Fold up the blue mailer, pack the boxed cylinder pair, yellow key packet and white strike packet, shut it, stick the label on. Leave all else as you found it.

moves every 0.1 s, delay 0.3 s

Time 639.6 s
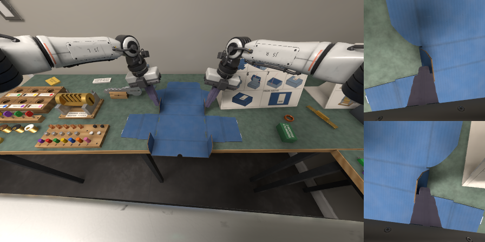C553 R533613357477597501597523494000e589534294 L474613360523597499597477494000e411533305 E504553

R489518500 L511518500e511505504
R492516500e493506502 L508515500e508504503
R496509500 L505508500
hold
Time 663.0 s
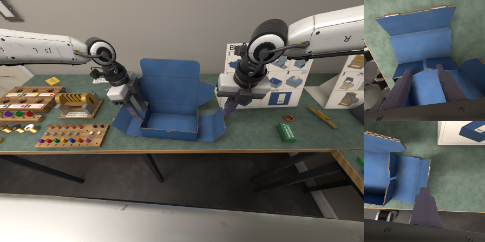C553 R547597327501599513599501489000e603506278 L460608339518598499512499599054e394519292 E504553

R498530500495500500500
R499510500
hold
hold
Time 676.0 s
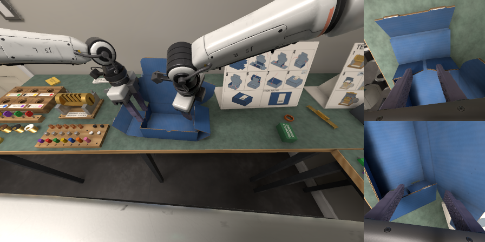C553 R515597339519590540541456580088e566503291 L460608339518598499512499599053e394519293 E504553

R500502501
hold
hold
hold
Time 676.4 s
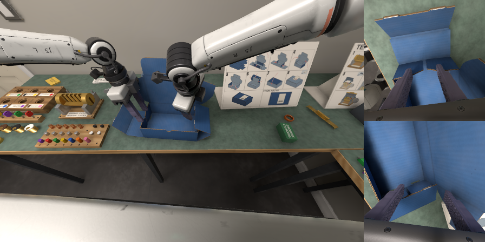C553 R515597339520590540541456580088e566503291 L460608339518598499512499599053e394519293 E504553

R500479500
R500461500
R500470500
R500491501
hold
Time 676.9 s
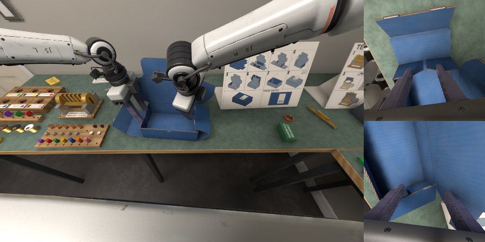C553 R515594339520590540541456580088e567502291 L460608339518598499512499599053e394519292 E504553

hold
R502503499497506504512
R504505497494513509500
R505506497493515511500
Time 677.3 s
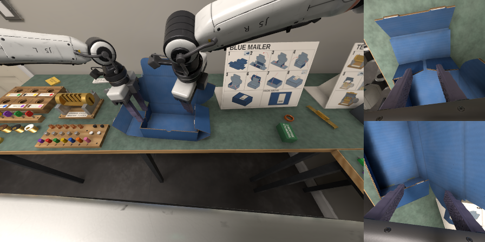C553 R515586339520590540541456580088e568499289 L460608339518598499512499599054e394519292 E504553

R505506497494515511500
R505507497494515510500
R505506497494514510500
R505506496494514511500e518506499
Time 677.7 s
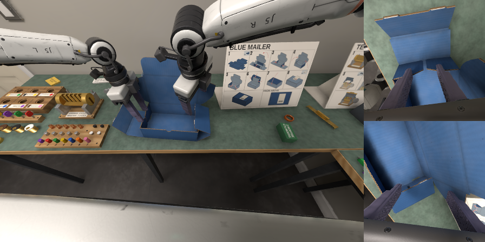C553 R517588338515594531557466575100e573501289 L460608339518598499512499599054e394519292 E504553

R505506496494515511500e518506498
R505506497494515510500e518508498
R505506497494514510500e519509498
R505506496494514511500e520509497
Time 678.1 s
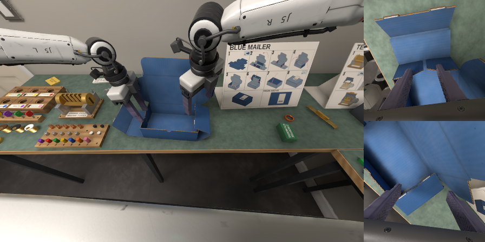C553 R519590336505598520576483562100e580505289 L460608339518598499512499599054e394519292 E504553

R505506496494514511500
R506506497493514510500
R505506497493515511500
R505506497494515511500
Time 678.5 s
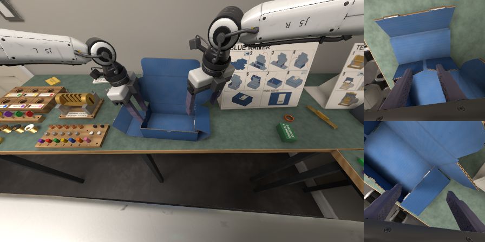C553 R521593334492599512590502544100e589509288 L460608339518598499512499599054e394519293 E504553

R505506496494514510500
R505506496494514510500
R504506496494514511500
R505506497494515511500
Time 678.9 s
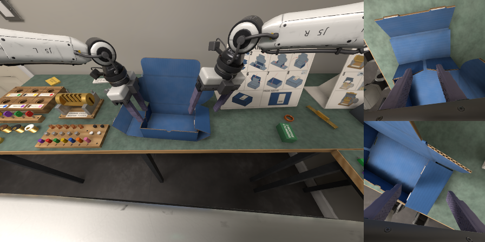C553 R524595332478597506595521522100e598514285 L460608339518598499512499599054e394519292 E504553

R504507497494514510500
R497513499496508506500e505507498
R490519501
R487522502
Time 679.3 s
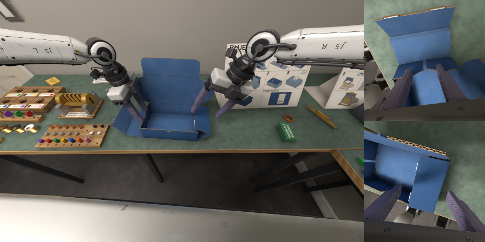C553 R526598330463593504593537498100e607519281 L460608339518598499512499599054e394519292 E504553

R488521502
R488510502
R488499501501500500496
R489495501
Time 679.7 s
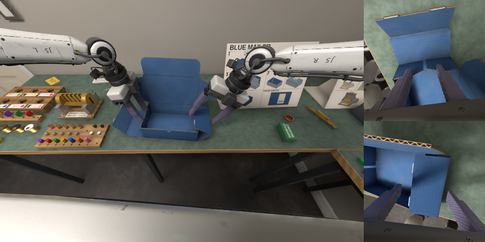C553 R523605330458591504590542490100e607523282 L460608339518598499512499599054e394519292 E504553

R492496501500500500500
hold
hold
R500500501
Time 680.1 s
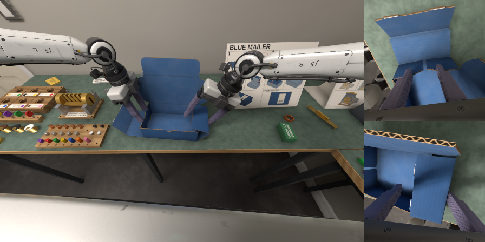C553 R518606331458591504590542490100e603523285 L460608339518598499512499599054e394519293 E504553

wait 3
R499500501500500500488
R498500501500500500476
hold
R498501501500500500461
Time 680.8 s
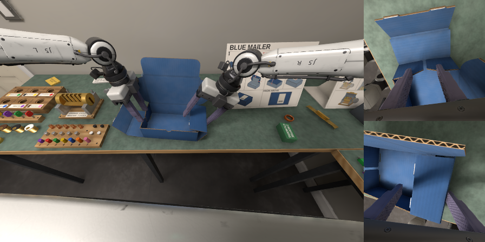C553 R517606331458591504590542490096e603523285 L460608339518598499512499599054e394519293 E504553

hold
R499502501500500500483
R500503500
R500503500500500500488
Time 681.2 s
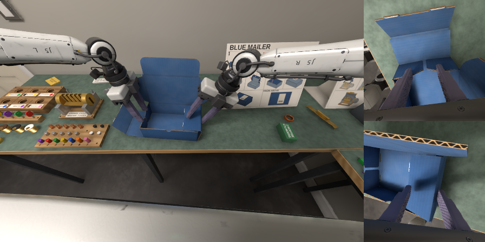C553 R516606331458591504590542490058e602523286 L460608339518598499512499599054e394519292 E504553

R503503500
R504502500500500499500
R503503500499500493500
R500505500498500486500
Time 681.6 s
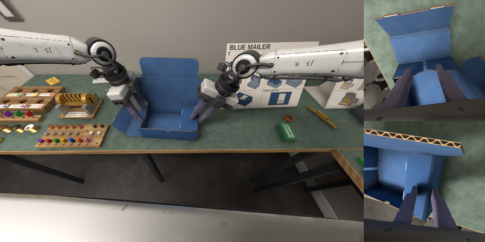C553 R517607331459591504590541490031e602523286 L460608339518598499512499599053e394519292 E504553

R498507501498500482500e461481515
R499509501498500481500
R499510501499500481500
R500511500499500482500
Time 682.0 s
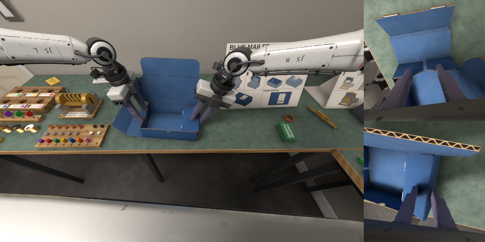C553 R517608331472596502595528489030e597520288 L460608339518598499512499599053e394519293 E504553

R502512500499500483500
R503512500499500486496
R505513500499500497500
R506511500500500507500
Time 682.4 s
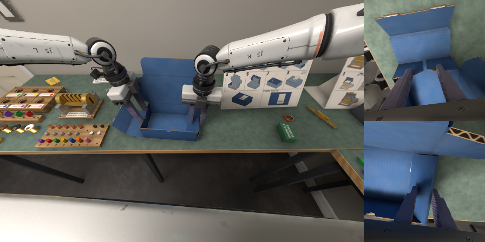C553 R518612331500600500599500489031e579516294 L460608339518598499512499599054e394519293 E504553

R505507500501500507500
hold
hold
R500501501500500500473
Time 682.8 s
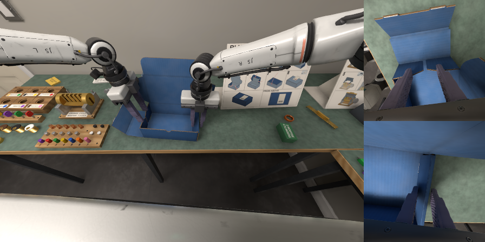C553 R520617331502600499599498489027e575518296 L460608339518598499512499599054e394519293 E504553

hold
hold
hold
hold
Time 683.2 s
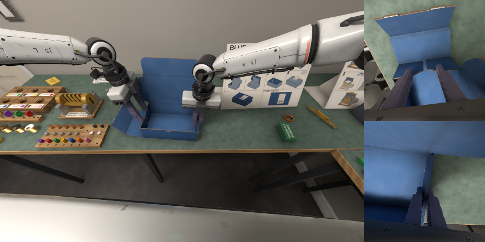C553 R519617331500600500599500489009e577518295 L460608339518598499512499599053e394519293 E504553

hold
hold
hold
hold
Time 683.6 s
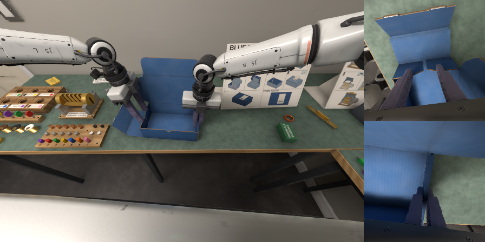C553 R519617331500600500599500489008e577518295 L460608339518598499512499599053e394519293 E504553

hold
R501500501500500500530
hold
hold
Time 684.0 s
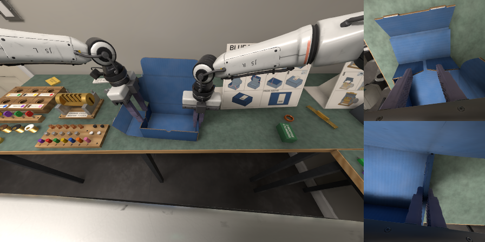C553 R519617331500600500599500489008e577518295 L460608339518598499512499599053e394519293 E504553

hold
hold
hold
hold
hold
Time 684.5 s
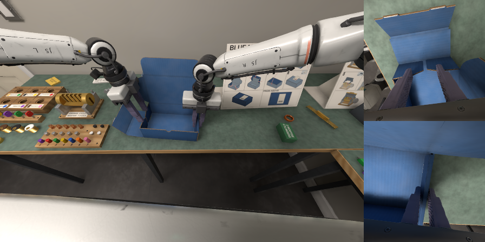C553 R520617331500600500599500489027e577518295 L460608339518598499512499599053e394519293 E504553

R499499500499498497500
R498496501499495492500
R498493502500493489508
R498493503500492488500
R499494503500490488516
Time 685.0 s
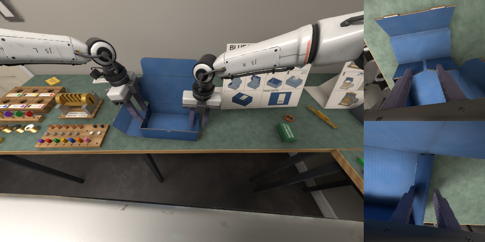C553 R520617331501600500599499490039e576518296 L460608339518598499512499599053e394519293 E504553

R500495503501486489500
R501497504501484489509e478495498
R502497504502484489500
R502497505502484490508
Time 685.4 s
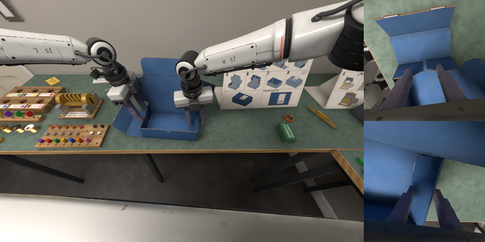C553 R519614331519598500598481503054e565517297 L460608339518598499512499599053e394519293 E504553

R502497505503484490500
R501496505504484490508
R500496504504484491500e490498498
R499496505504484492508e497501500
